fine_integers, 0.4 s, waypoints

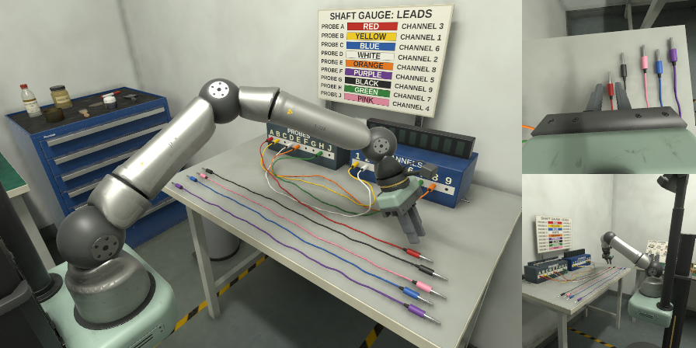R 572 -410 60, 0 -50 -87, -100 -1 0, 22. Base. Camera -68 -597 557, 60 64 -47, 70 -71 -7
57183,-41044,6010,19363,-19222,5123,2248,0,0,0

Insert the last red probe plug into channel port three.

57011,-40688,1599,19377,-19215,5130,2248,12,2,-2
